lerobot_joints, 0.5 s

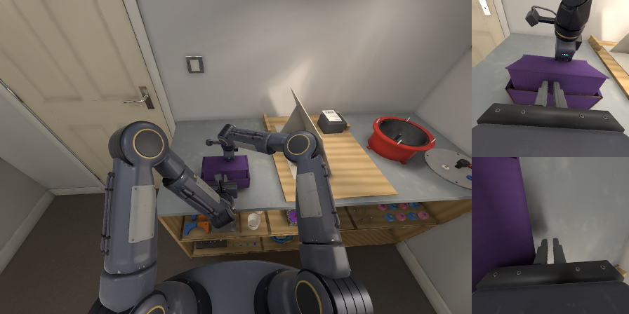R joints -3 72 33 61 -73 55 -36, 673 -16 46, 38 0 -93, 93 -1 38, 10. L joints -19 58 16 126 -141 77 149, 490 17 100, 91 -1 -41, -1 -100 0, 11. Torso joints 546. Base. Head -4 48. Camera 51 -6 718, 67 -5 -74, -8 -100 0
{"right_j1.pos": -2.7, "right_j2.pos": 71.8, "right_j3.pos": 32.6, "right_j4.pos": 61.3, "right_j5.pos": -73.4, "right_j6.pos": 55.1, "right_j7.pos": -35.8, "right_grip.pos": 9, "left_j1.pos": -18.7, "left_j2.pos": 57.8, "left_j3.pos": 15.8, "left_j4.pos": 125.7, "left_j5.pos": -141.1, "left_j6.pos": 77.2, "left_j7.pos": 148.8, "left_grip.pos": 10, "t1.pos": 545.6, "forward.pos": 0.0, "left.pos": 0.0, "turn_left.pos": 0.0, "pan.pos": -4.4, "tilt.pos": 47.9}

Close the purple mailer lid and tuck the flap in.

{"right_j1.pos": -2.8, "right_j2.pos": 71.7, "right_j3.pos": 31.6, "right_j4.pos": 62.4, "right_j5.pos": -74.9, "right_j6.pos": 53.6, "right_j7.pos": -34.0, "right_grip.pos": 10, "left_j1.pos": -18.7, "left_j2.pos": 45.2, "left_j3.pos": 21.4, "left_j4.pos": 126.2, "left_j5.pos": -126.7, "left_j6.pos": 66.0, "left_j7.pos": 136.8, "left_grip.pos": 10, "t1.pos": 545.2, "forward.pos": 0.1, "left.pos": 0.0, "turn_left.pos": 0.0, "pan.pos": -4.4, "tilt.pos": 47.9}
